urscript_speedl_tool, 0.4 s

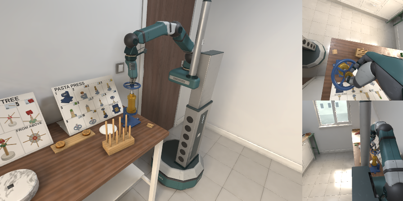R -88 347 940, -12 80 59, 16 60 -78, 5, tips 15 33 124, 16 63 125, 7 44 66. Base. Camera 1528, 4 45 89, 100 -8 0

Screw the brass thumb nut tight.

speedl(in_tool([-0.014, -0.003, 0.005, -0.02, 1.26, 1.70]), a=5)
rq_move(255)
set_thumb([0.002, 0.004, 0.000])
set_index([0.000, 0.000, 0.000])
set_middle([0.000, 0.000, 0.000])
set_base([0.000, 0.000, 0.000])
